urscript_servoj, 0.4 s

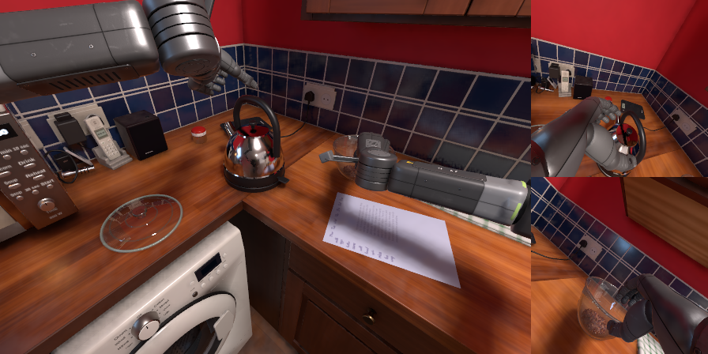R joints 94 45 -99 95 14 -70 93, 672 -280 1037, 58 -21 -79, 74 -28 61, 39, tips 15 20 125, 21 73 126, 4 74 126, -12 75 121, -28 76 109. L joints 126 29 -98 96 60 -73 143, 606 62 1269, 63 -54 -56, -65 -76 0, 76, tips 15 -1 124, 21 -92 125, 4 -92 125, -13 -93 122, -28 -94 108. Torso joints 286. Base. Head 0 34. Camera 104 -1 1390, 80 0 -60, 0 -100 0
servoj([1.6442, 0.7826, -1.7245, 1.6625, 0.2377, -1.2153, 1.6240]) # right
rq_move(151) # right
set_thumb([0.015, 0.020, 0.125]) # right
set_index([0.021, 0.073, 0.126]) # right
set_middle([0.004, 0.074, 0.126]) # right
set_ring([-0.012, 0.075, 0.121]) # right
set_little([-0.028, 0.076, 0.109]) # right
servoj([2.2072, 0.5007, -1.7148, 1.6761, 1.0433, -1.2756, 2.4908]) # left
rq_move(53) # left
set_thumb([0.015, -0.001, 0.124]) # left
set_index([0.021, -0.092, 0.125]) # left
set_middle([0.004, -0.092, 0.125]) # left
set_ring([-0.013, -0.093, 0.122]) # left
set_little([-0.028, -0.094, 0.108]) # left
set_torso([0.286])
set_base([0.000, 0.000, 0.0000])
set_head([0.0001, 0.5996])

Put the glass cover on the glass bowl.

servoj([1.5729, 0.7540, -1.7592, 1.5976, 0.1559, -1.1720, 1.7052]) # right
rq_move(192) # right
set_thumb([0.015, 0.027, 0.125]) # right
set_index([0.021, 0.062, 0.126]) # right
set_middle([0.004, 0.065, 0.126]) # right
set_ring([-0.012, 0.067, 0.121]) # right
set_little([-0.028, 0.068, 0.109]) # right
rq_move(54) # left
set_thumb([0.015, -0.002, 0.124]) # left
set_ring([-0.013, -0.093, 0.121]) # left
set_base([0.000, 0.000, -0.0001])
set_head([-0.0019, 0.5992])
